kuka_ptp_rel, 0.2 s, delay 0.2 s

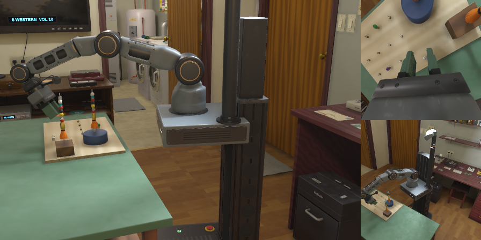R joints 3 65 48 4 100 7, 578 -17 123, -55 11 -83, 19 98 0, 27. Torso joints 519. Base. Camera 289 1415 516, -13 -95 -29, -99 14 0

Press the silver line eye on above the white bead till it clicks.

PTP_REL {A1 -0.48, A2 1.05, A3 -0.04, A4 -1.53, A5 -1.44, A6 -2.55}
